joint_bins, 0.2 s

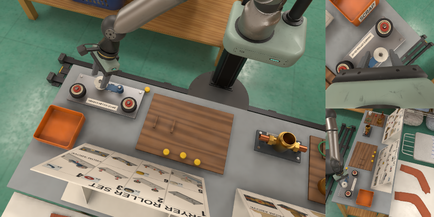R joints 31 46 -30 89 49 33 133, 480 -510 66, 32 -27 -91, -63 -77 0, 56. Torso joints 530. Camera 887 -168 843, -42 -10 -90, -30 95 3

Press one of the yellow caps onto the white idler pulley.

117 118 124 135 122 130 132 81 128
